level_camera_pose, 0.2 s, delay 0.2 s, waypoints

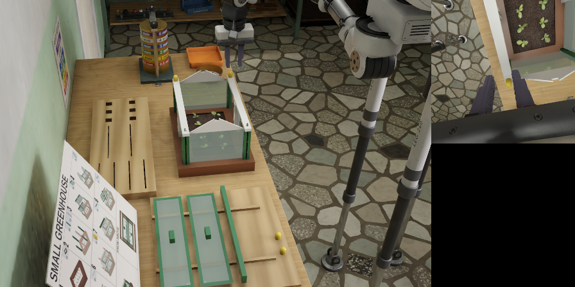R 67 781 1438, 2 100 1, -99 2 -15, 28. Base. Camera 1013, 1 61 79, 100 -1 0
R517695609502600501401502485028 B500500500

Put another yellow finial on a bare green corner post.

R522699584502600500401502485032
